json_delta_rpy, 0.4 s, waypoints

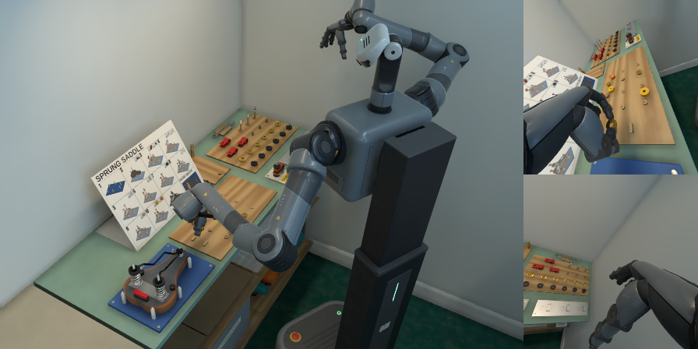R 550 -254 501, 0 0 -100, 100 0 0, 96, tips 17 -13 122, 29 106 123, 6 107 125, -18 107 121. L 325 444 98, 0 -1 -100, -82 57 0, 6, tips 17 -30 107, 25 -60 108, 6 -44 68, -13 -41 60. Base. Camera -789 953 1287, 65 -44 -62, -54 -84 3

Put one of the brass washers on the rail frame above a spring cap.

{"right": {"position": {"x": 0.1, "y": 0.2, "z": 0.0}}, "left": {"position": {"x": -91.9, "y": 128.8, "z": 43.1}, "rotation": {"roll": 0.1, "pitch": 0.7, "yaw": -16.1}, "grip": 0.00, "thumb": {"thumb_x": 0.6, "thumb_y": -2.6, "thumb_z": -1.3}, "index": {"index_x": 0.0, "index_y": 3.2, "index_z": -1.5}, "middle": {"middle_x": 0.0, "middle_y": 0.0, "middle_z": -0.1}, "ring": {"ring_x": 0.2, "ring_y": 0.0, "ring_z": -0.1}}, "base": {"forward": 0.0, "left": 0.1, "turn_left": 0.0}}
